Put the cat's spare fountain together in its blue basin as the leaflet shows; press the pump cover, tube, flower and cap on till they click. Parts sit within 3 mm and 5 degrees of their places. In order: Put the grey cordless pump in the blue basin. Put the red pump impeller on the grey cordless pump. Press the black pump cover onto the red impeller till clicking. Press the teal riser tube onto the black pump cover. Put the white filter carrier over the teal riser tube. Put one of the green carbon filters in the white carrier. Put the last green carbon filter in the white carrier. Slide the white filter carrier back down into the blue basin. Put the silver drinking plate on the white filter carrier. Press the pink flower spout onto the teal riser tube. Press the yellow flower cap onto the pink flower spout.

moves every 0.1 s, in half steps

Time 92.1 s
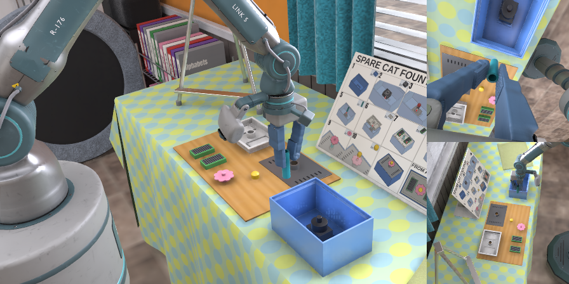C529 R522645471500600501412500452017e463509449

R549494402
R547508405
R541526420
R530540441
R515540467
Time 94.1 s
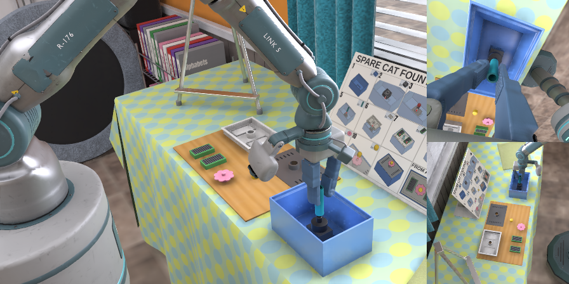C529 R536654445500600500412500452017e474517437

R496504498
R498506499
R497504501
R497504501
R497504501
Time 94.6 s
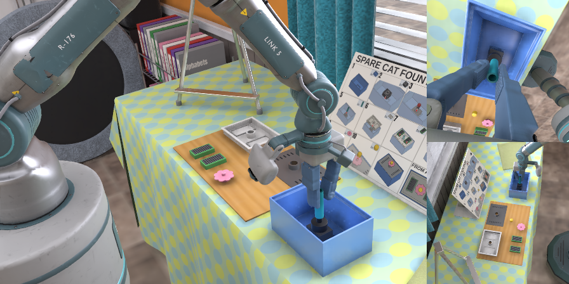C529 R536656444500600500412500452017e474519437

R497506501
R497506501
R497506501
R497508501
R497508501
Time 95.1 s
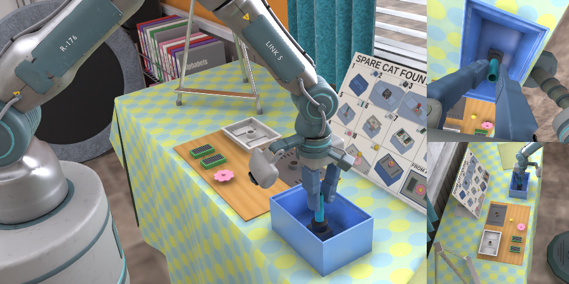C529 R536658444500600500412500452017e476520437

R497508501
R497508501
R497510501
R497514501
R497516501
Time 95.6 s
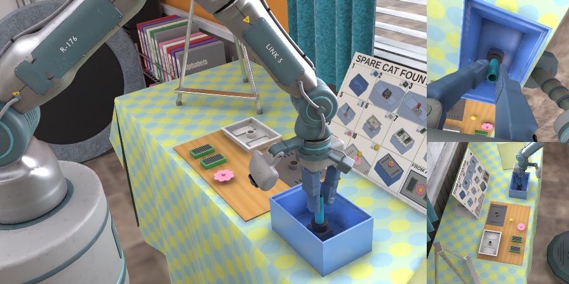C529 R536660445500600500412500452017e476521438

hold
R497510501
R496506500
R496502500
R496498500
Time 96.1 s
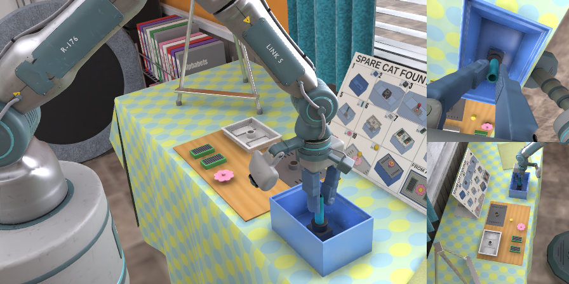C529 R536660445500600500412500452017e476521438

hold
hold
R497496501500502500511
hold
hold
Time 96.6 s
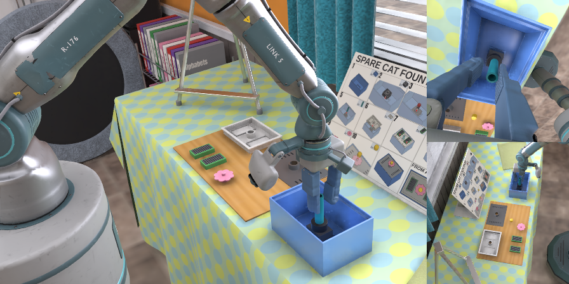C529 R536659445500600500412500453028e476521438

hold
R498496499
R496494498
R494486499
R496468500
R495454504
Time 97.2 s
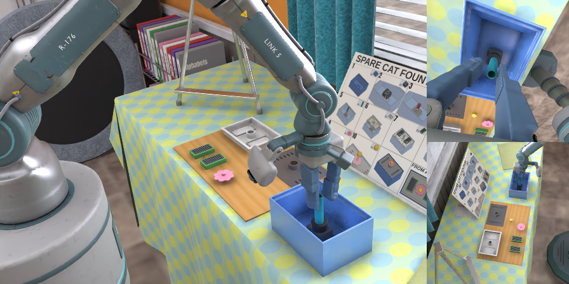C529 R536655444500600500412500453028e475519437

R492452519
R487460541
R481476569
R473490592
R469500604
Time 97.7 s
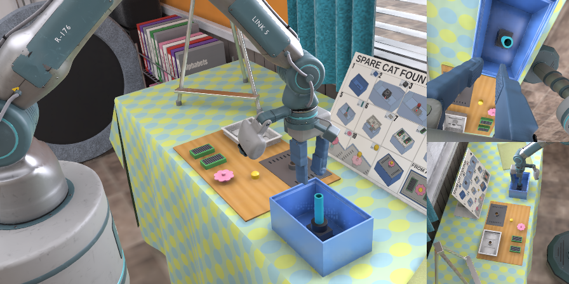C529 R531649460500600499412500453028e469514444

R469504608
R469508608
R470510607
R471512607
R470512608502498501515
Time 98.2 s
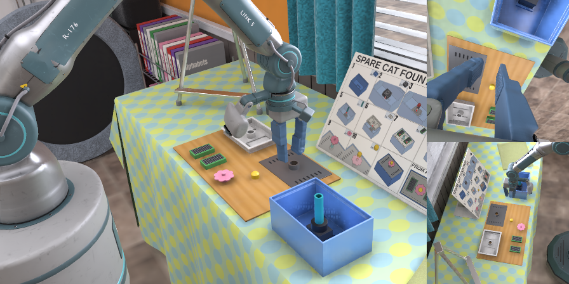C529 R524652489500600499412500453028e466516460

R470514608
R472514608
R471514605
R470514607
R470516606
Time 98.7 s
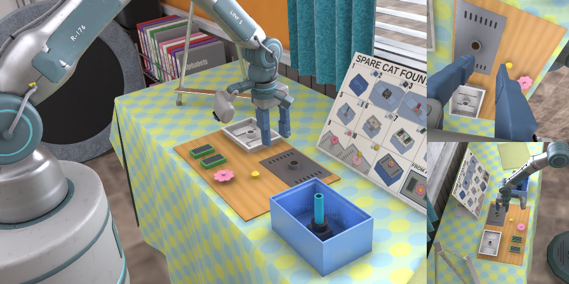C529 R517656517500600499412499452043e463523477

R473516606
R473518606
R471520605
R471520605
R472522603
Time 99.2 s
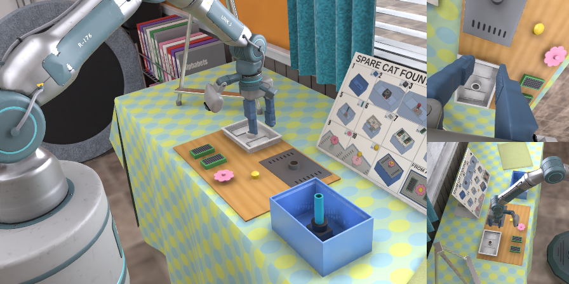C529 R510662546500600499412499452043e458535492

R472526603
R473528597
R479530582
R485532562
R490528536
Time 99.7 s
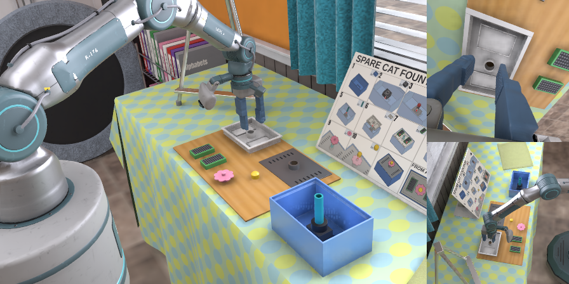C529 R505671568500600499412499452043e455553504

R494520515
hold
R499500497
hold
hold
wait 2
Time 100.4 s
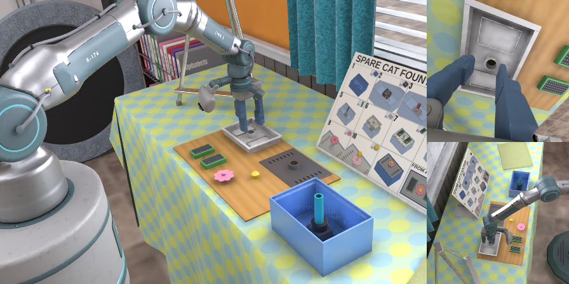C529 R504673569500600500412500452043e454556506

R501496494
hold
hold
hold
R498506495
R498516495
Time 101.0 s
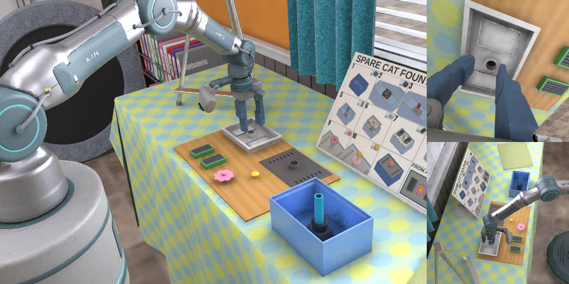C529 R505673568500600500412500452043e455556506

R498524495499500502500
R499522497
R499516497
R499510497
R501504498
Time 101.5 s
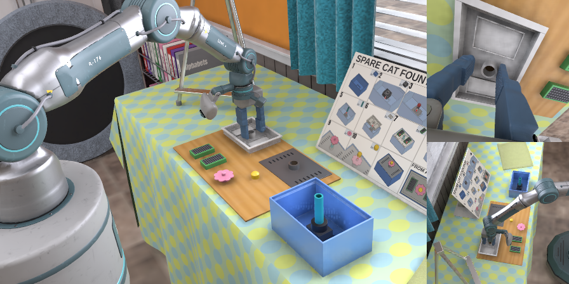C529 R505679568499600499412499452043e455561506

hold
R501498498
R499496497501500498460
R499496497500500500460
R499496497500500500460
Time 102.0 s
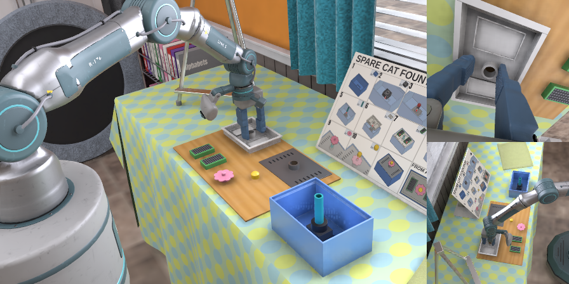C529 R505679568500600499412499452041e455561506

R501498498500500500460
R499498497502500501472
hold
hold
hold
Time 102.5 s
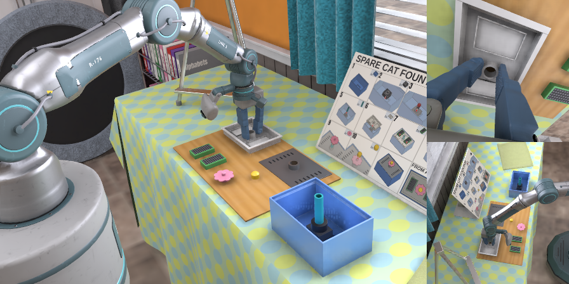C529 R505679568499600500412499452028e456562506

R500482496
R502466488
R509452466
R512450439
R520452416
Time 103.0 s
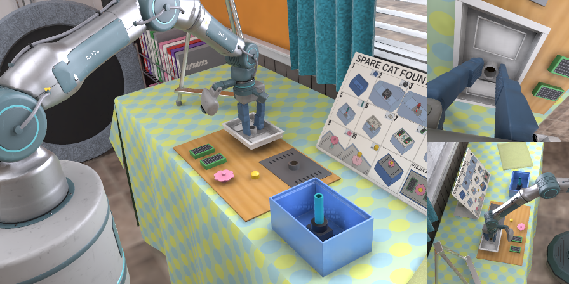C529 R507672562499600500412500452028e457551502

R523456403
R524460397498502499500
R524464397
R524466395
R525468393
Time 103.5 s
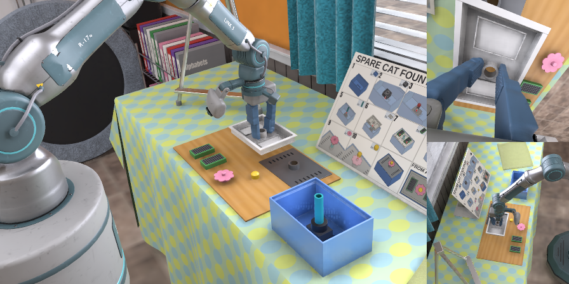C529 R513663536500600500412500453028e461533488

R525470393
R524470395
R523470394
R524470395
R524470395
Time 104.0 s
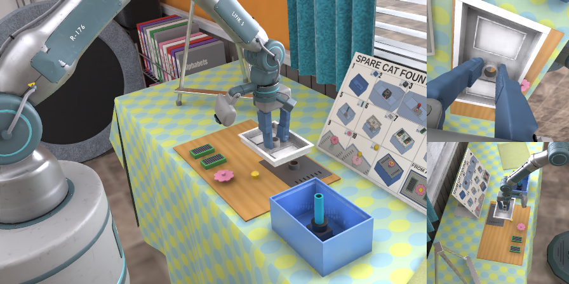C529 R519655508499600500412500453028e464522473

R524470395
R524472395
R524472395
R523470397
R523470397
